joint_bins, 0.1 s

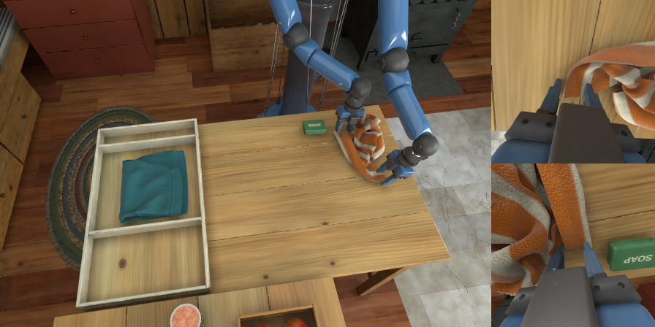R joints -56 28 60 -3 -87 36, 379 209 29, 4 -2 -100, 34 -94 3, 39. L joints 23 33 49 15 -87 -96, 581 368 25, 3 -27 -96, -95 -32 6, 45. Torso joints 742. Base. Camera 1287 -20 1107, -52 -11 -85, -20 98 0

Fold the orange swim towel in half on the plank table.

128 128 126 128 130 128 103 128 129 125 128 130 127 121 128 128 128 128
